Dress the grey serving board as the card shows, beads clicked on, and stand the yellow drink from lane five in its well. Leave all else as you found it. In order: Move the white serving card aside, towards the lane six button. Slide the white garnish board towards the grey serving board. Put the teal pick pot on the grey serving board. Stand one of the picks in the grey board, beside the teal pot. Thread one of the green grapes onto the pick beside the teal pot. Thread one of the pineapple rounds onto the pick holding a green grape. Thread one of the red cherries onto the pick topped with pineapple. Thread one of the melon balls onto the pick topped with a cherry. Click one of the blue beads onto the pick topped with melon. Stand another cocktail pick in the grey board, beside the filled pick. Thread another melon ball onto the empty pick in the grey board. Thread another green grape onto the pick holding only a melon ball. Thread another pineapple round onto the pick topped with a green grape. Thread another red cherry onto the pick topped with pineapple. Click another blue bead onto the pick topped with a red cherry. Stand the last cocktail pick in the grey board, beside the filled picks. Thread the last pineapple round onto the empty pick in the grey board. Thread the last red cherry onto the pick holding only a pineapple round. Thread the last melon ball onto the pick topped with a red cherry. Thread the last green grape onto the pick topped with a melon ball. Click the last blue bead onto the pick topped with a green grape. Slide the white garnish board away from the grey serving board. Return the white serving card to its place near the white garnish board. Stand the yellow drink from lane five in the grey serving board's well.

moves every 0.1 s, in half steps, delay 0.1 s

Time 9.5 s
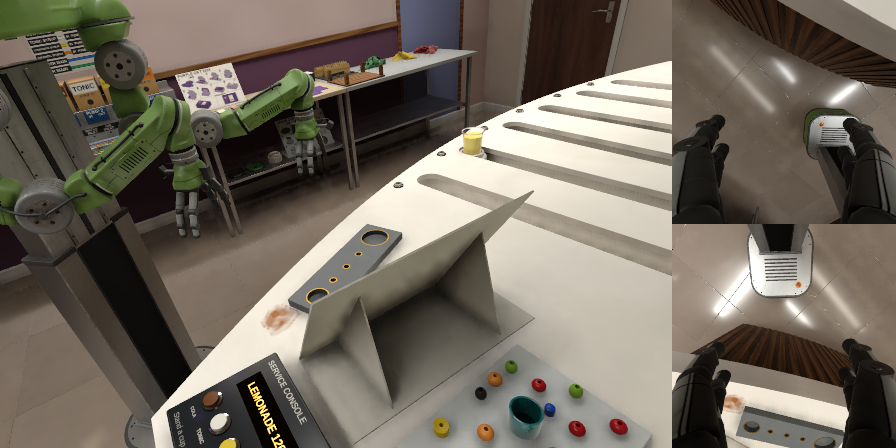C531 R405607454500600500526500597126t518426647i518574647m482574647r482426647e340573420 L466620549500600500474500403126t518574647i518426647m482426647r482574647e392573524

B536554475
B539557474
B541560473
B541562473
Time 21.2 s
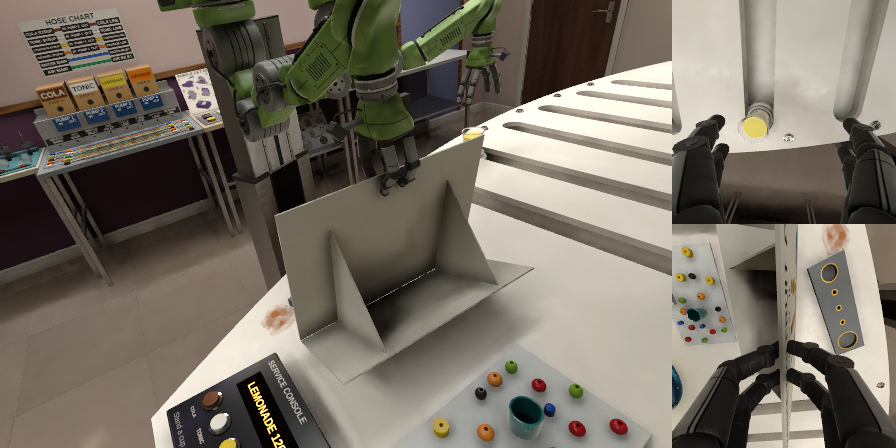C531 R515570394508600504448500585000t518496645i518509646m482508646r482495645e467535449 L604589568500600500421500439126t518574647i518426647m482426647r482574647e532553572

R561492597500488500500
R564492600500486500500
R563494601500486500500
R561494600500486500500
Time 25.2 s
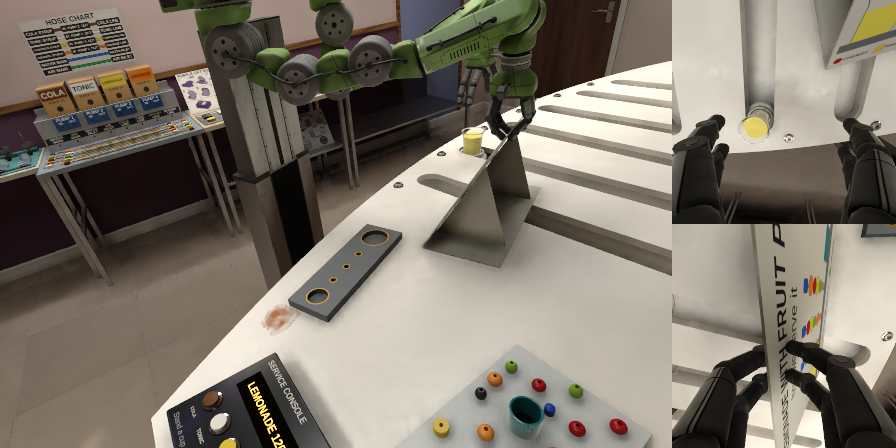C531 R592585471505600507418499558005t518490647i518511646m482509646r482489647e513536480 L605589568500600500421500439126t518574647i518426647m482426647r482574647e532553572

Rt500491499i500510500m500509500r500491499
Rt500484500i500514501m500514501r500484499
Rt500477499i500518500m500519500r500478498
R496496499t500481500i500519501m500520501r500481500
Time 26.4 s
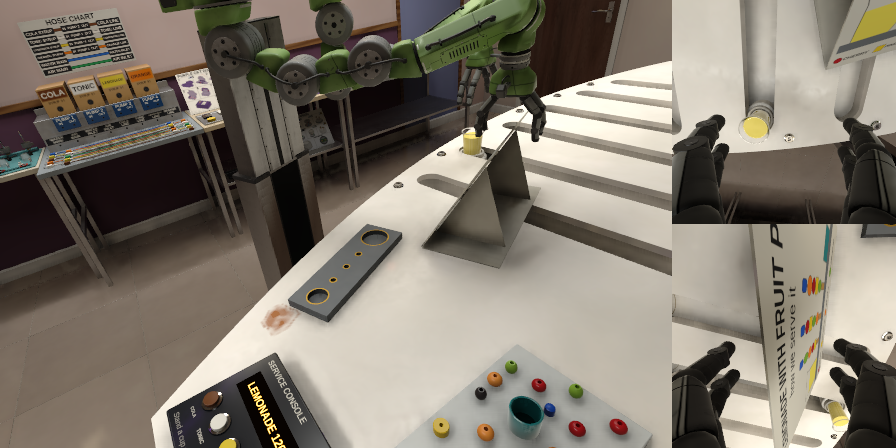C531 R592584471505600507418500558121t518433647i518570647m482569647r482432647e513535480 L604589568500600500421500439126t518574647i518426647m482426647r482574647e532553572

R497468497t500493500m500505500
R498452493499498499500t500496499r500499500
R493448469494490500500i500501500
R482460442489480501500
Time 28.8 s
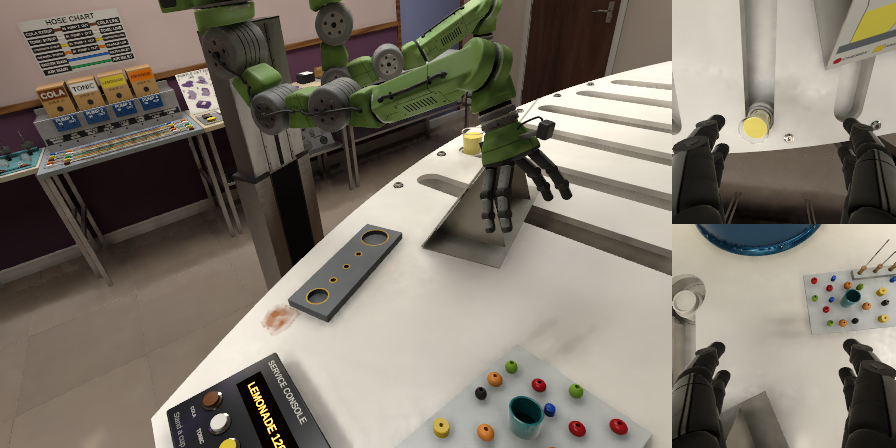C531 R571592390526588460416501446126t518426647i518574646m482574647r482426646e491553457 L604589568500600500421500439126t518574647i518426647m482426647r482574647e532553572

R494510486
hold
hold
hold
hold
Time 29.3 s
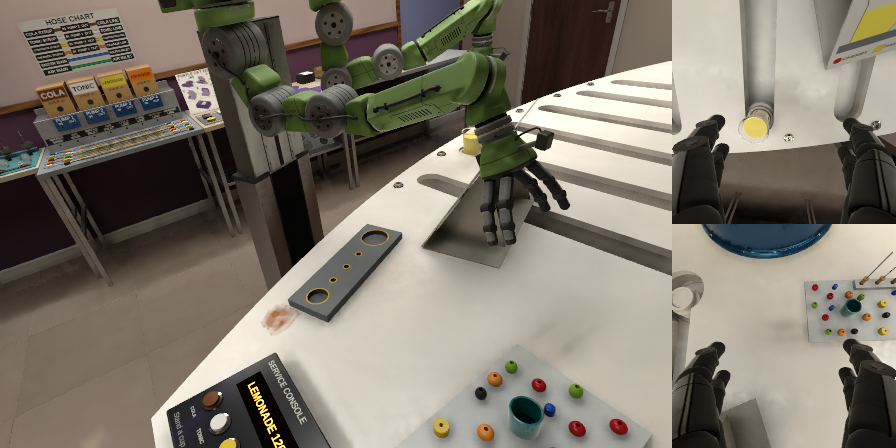C531 R570593388528587459417500444126t518426647i518574646m482574647r482426646e490555457 L604589568500600500421500439126t518574647i518426647m482426647r482574647e532554572

hold
R496498499
hold
R496498499
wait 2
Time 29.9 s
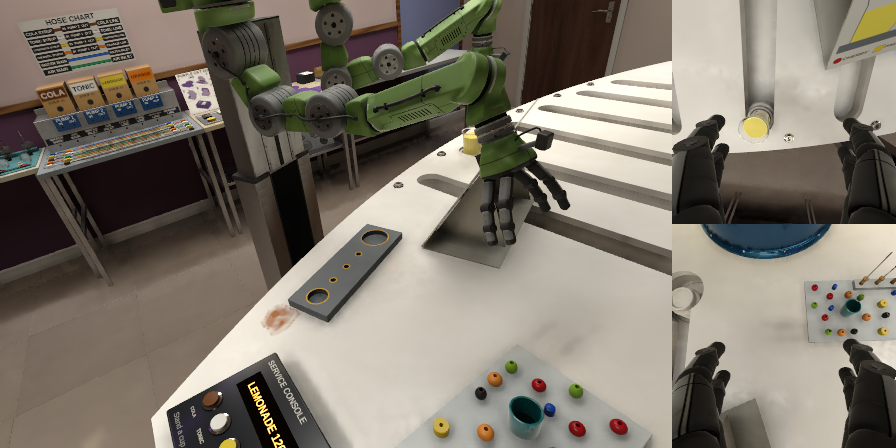C531 R570593388528587459417500444126t518426647i518574646m482574647r482426646e490554457 L604589568500600500421500439126t518574647i518426647m482426647r482574647e532554572

B500497500
B499489500
B498477501
B497464502
B496454502
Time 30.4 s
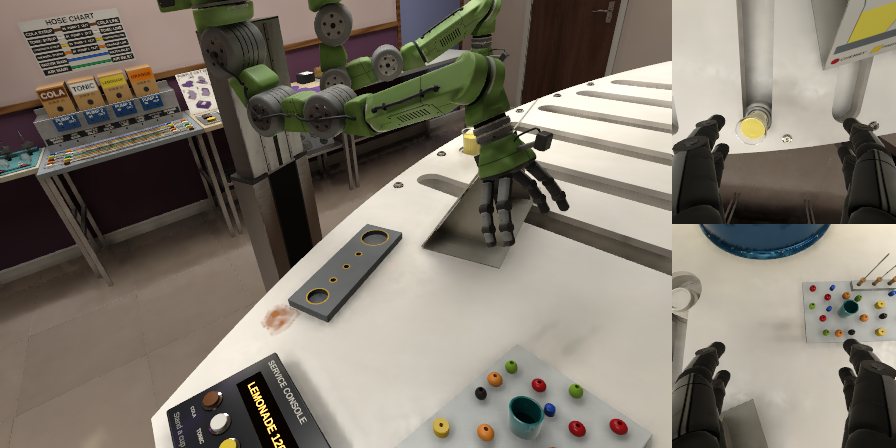C531 R568593385527587458417499444126t518426647i518574646m482574647r482426646e485555450 L601589565500600499421499439126t518574647i518426647m482426647r482574647e526553566

B496445502
B495440502
B495437503
B495438503
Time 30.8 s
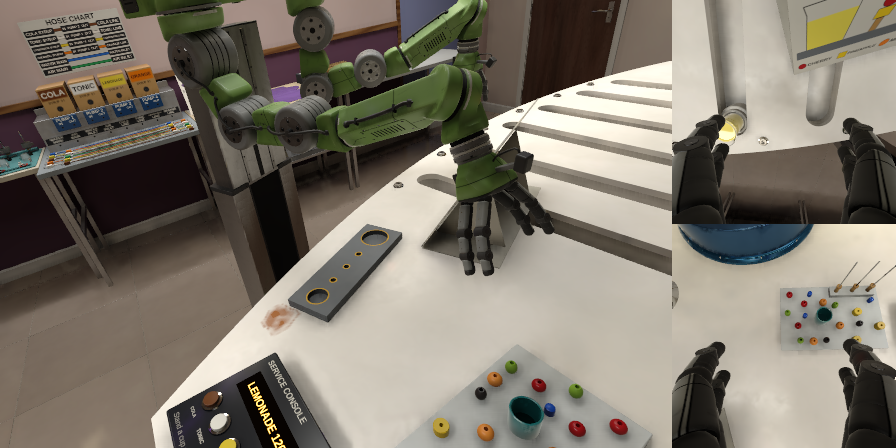C531 R552593366528587459418500443126t518426647i518574646m482574647r482426646e469555432 L585588547500600500421500439126t518574647i518426647m482426647r482574647e510553548

B496441503
B496447502
B496454502
B497464501
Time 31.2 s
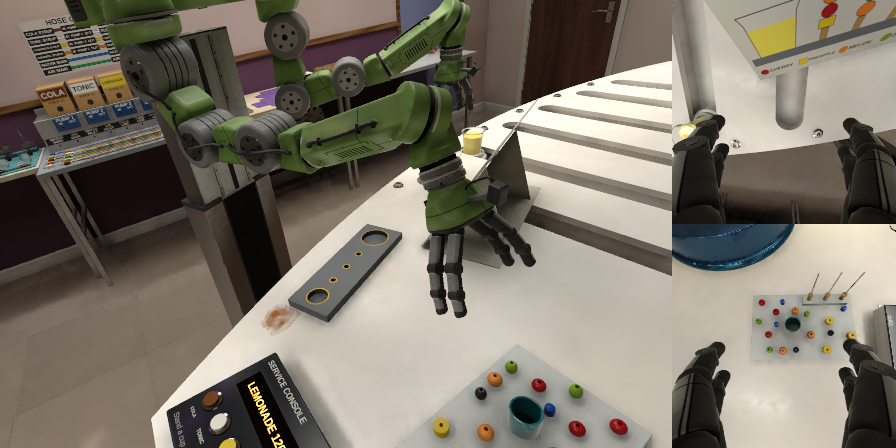C531 R540593351529587459418500442126t518426647i518574646m482574647r482426646e459554419 L571588532500600500422500438126t518574647i518426647m482426647r482574647e499554535

B498475501
B499488500
hold
hold
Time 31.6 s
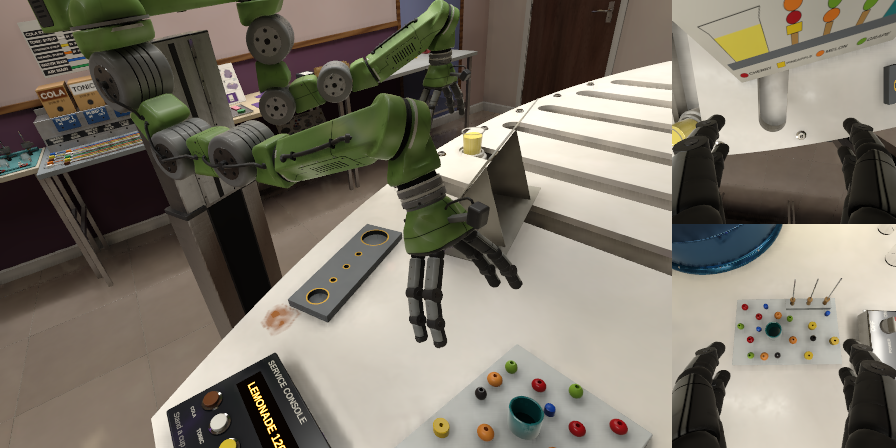C531 R532593342529587460418500442126t518426647i518574646m482574647r482426646e452554410 L563588523500600501422501438126t518574647i518426647m482426647r482574647e492554526

hold
hold
hold
hold
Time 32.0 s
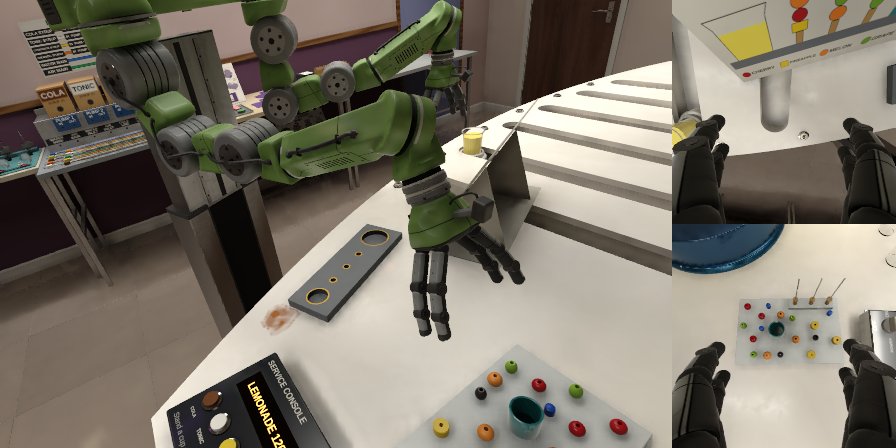C531 R534593344528587459418499442126t518426647i518574646m482574647r482426646e452554411 L565589525500600500422500438126t518574647i518426647m482426647r482574647e492554527

hold
hold
hold
hold
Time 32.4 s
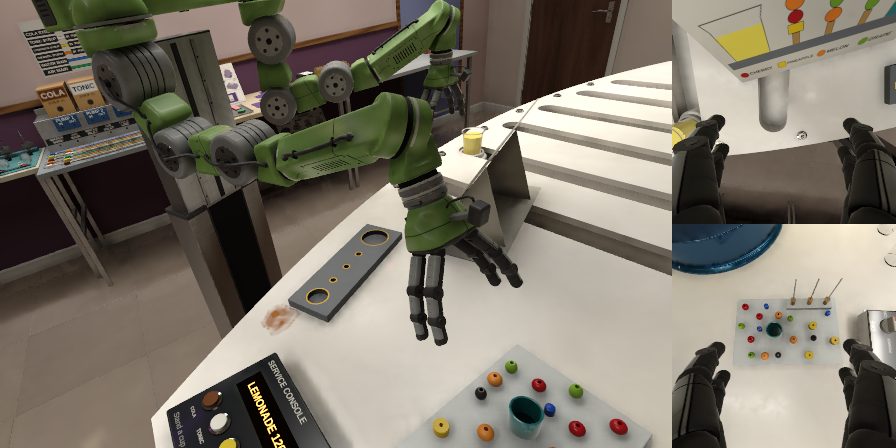C531 R533593343529587459418500442126t518426647i518574646m482574647r482426646e452554410 L564589524500600500422500438126t518574647i518426647m482426647r482574647e491554526

Rt500497498i500503499m500503498r500497499
Rt500488493i500512494m500512494r500488494
Rt500479486i500521487m500522487r500478487
Rt500477483i500524484m500524484r500476484
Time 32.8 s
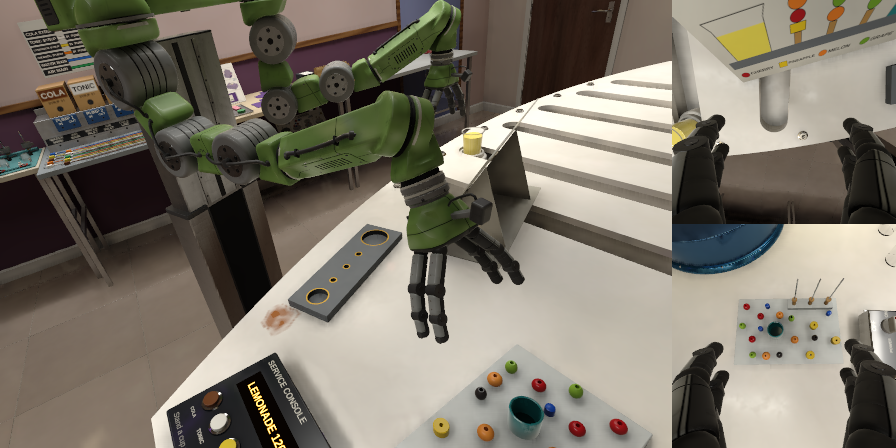C531 R533593343528587459418500442126t518419643i518581644m482580644r482420644e452554411 L564589524500600500422500438126t518574647i518426647m482426647r482574647e491553526

Rt500484487i500518487m500518487r500482487
hold
hold
hold
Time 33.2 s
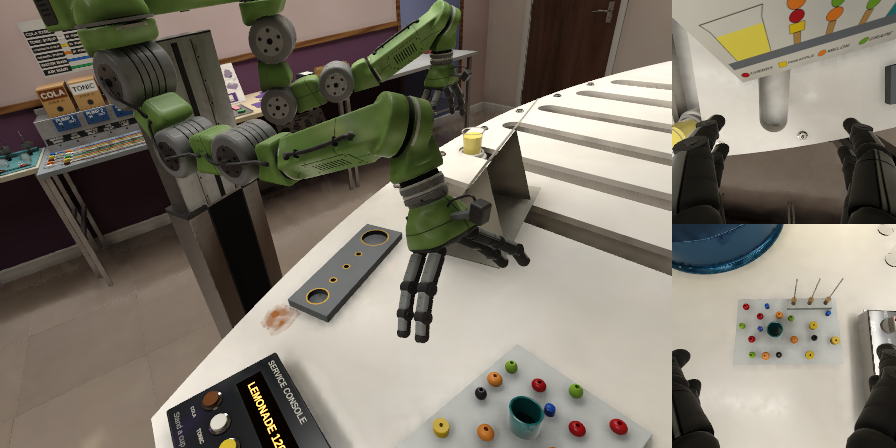C531 R533593343528587459418500442126t518400628i518601630m482601630r482399630e452554411 L564589524500600500422500438126t518574647i518426647m482426647r482574647e491554526

hold
R496504499 L496502499
R496514499e503514497 L497514500e504516498
R496528502e503530497 L497528500e504532498
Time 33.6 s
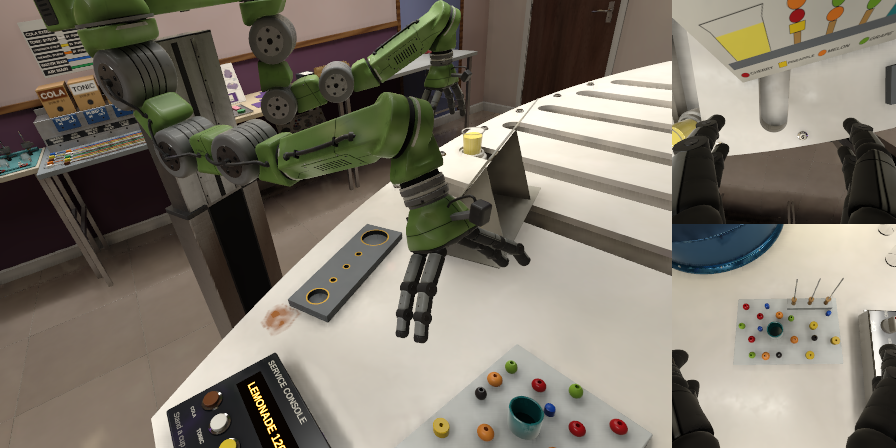C531 R533594343529587459418500442126t518399627i518601629m482602629r482399630e452556410 L564590524500600500422500438126t518574647i518426647m482426647r482574647e491555526

R497542503e503540500 L497542500e503544500
R499550501e501544499 L497550500e501550499
R497554500e501548499 L497554500e501552499
R497548500e501548499 L497548500e503550500
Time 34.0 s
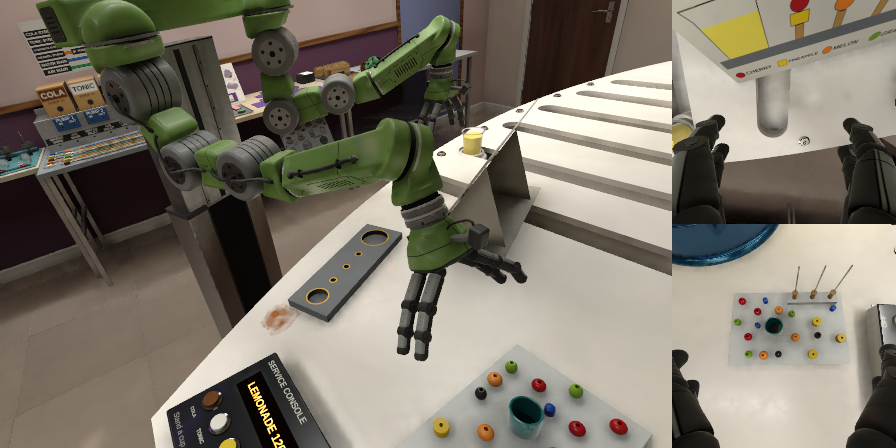C531 R533605343528587459418500442126t518399627i518601629m482602629r482399630e451565411 L564600524500600500422500438126t518574647i518426647m482426647r482574647e491565526

R497546500e503546497 L497546500e504548498
R497542500e503544497 L497542500e503546500
R496546502e501546499 L496546502e503548500
R497546500e501546499 L497546500e503548500
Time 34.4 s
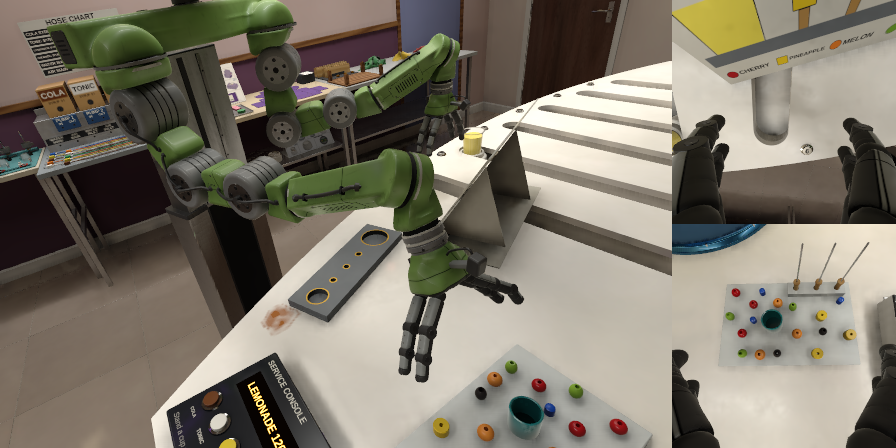C531 R533614343529587459418500442126t518399627i518601629m482602629r482399630e451575411 L564610524500600500422500438126t518574647i518426647m482426647r482574647e491575526

R497548500e503546497 L497548500e503548500
R497544500e503544497 L497544500e504546498
R497542500e501544499 L497542500e503546500
R497544500e501544499 L497542500e504546498
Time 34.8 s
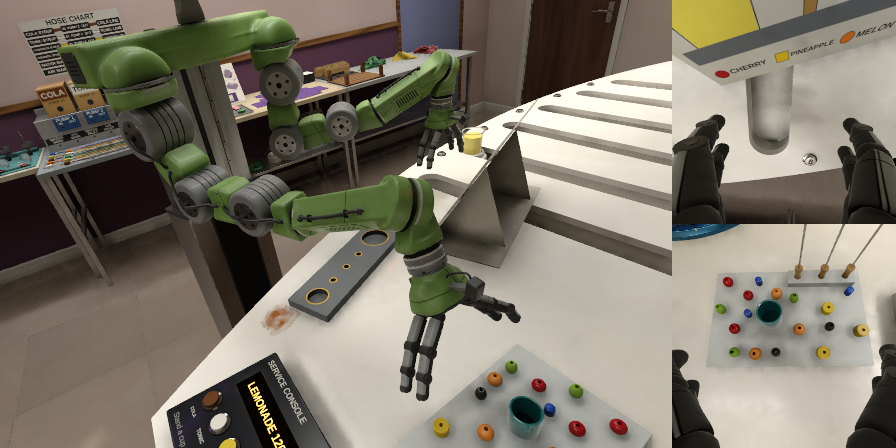C531 R533624343528587459418500442126t518399627i518601629m482602629r482399630e451585411 L564620524500600500422500438126t518574647i518426647m482426647r482574647e491584526

R497538500e503542497 L497538500e504542498
R497528500e503536497 L497528500e504532498
R497514500e503520497 L497514500e504518498
hold
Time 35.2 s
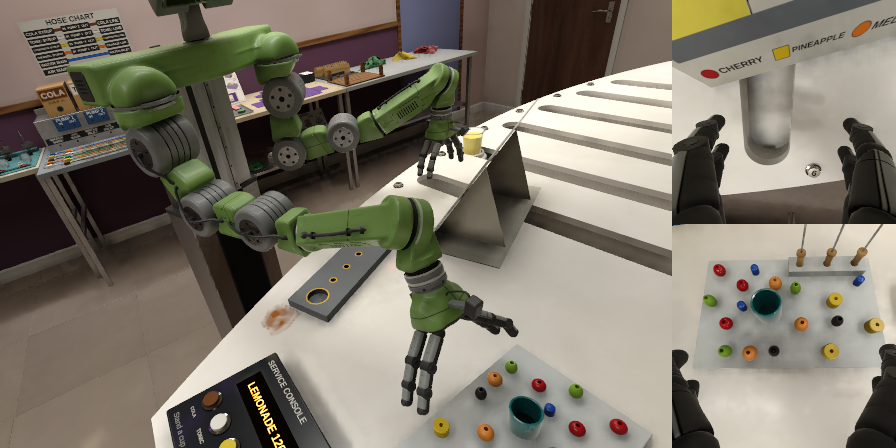C531 R533630343529587459418500442126t518399627i518601629m482602629r482399630e452591410 L564626524500600500422500438126t518574647i518426647m482426647r482574647e492590526

hold
hold
hold
R497500497500502500500i500499500r500501500
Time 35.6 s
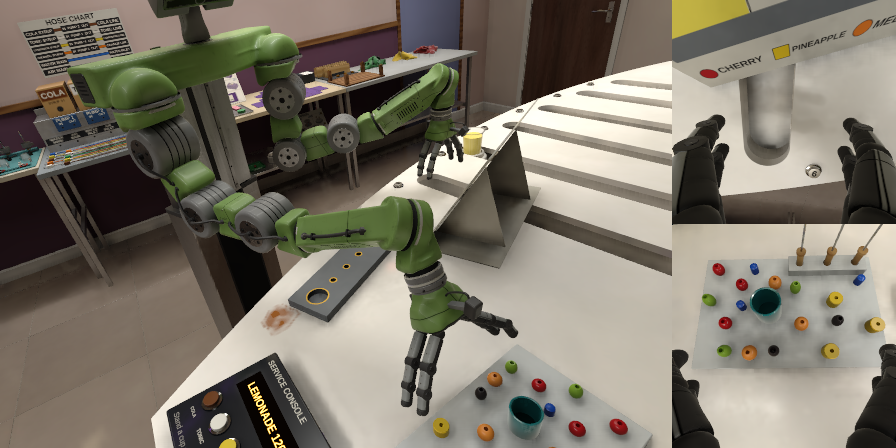C531 R533630343529587459418500442126t518399627i518601629m482602629r482399630e452592410 L564626524500600500422500438126t518574647i518426647m482426647r482574647e492591526

R501504484500508500500t500501501i500498502m500498502r500502502
R506510467500514500500t500506504i500491506m500491506r500509506
R511514450500522500500t500501501i500498502m500498501r500502502
R512520440499528499500t500505503i500491506m500493505r500509506
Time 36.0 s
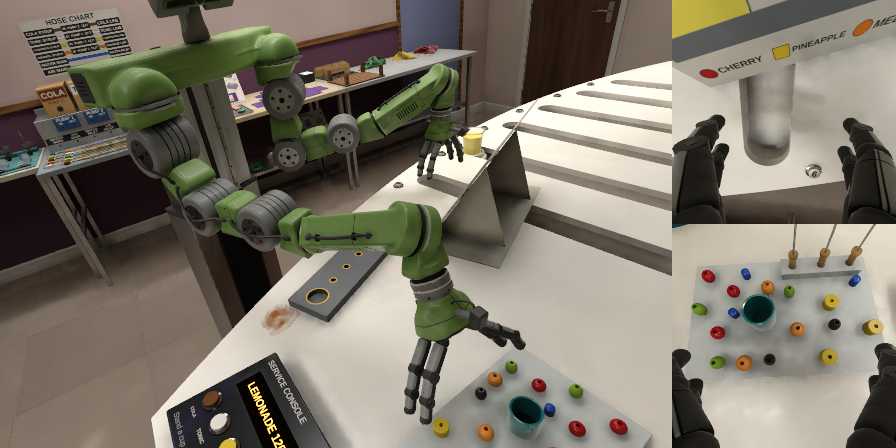C531 R534632337524587457413499450126t518403630i518596633m482596633r482405634e456588407 L564626524500600500422500438126t518574647i518426647m482426647r482574647e492591526

R509528451500522497500t500499499i500503497m500502498r500496497
R504538469500514497500
R499542486t500498499
R497540494499502499500i500503498
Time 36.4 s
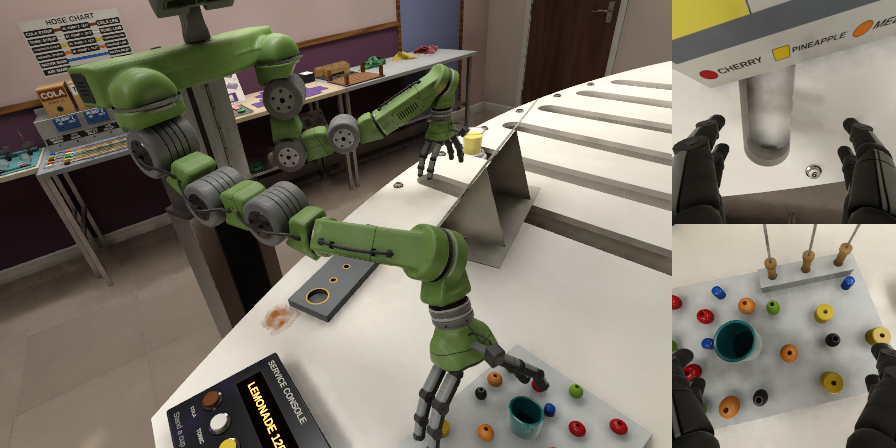C531 R536639329519587455408500461126t518402629i518597632m482598632r482403632e460583403 L564626524500600500422500438126t518574647i518426647m482426647r482574647e492591526

R497532500
R499524501
R497526503
R496532502
